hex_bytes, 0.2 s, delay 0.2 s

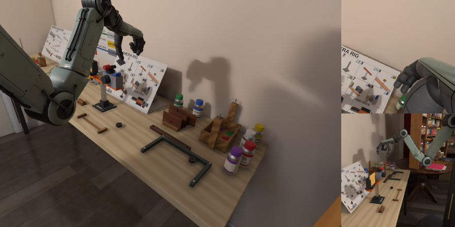R -162 202 850, -1 95 32, 67 -24 70, 60, tips 20 17 149, 31 96 150, 8 96 150, -13 48 80. Base. Camera 1354, 6 50 87, 99 -11 0

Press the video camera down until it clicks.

done
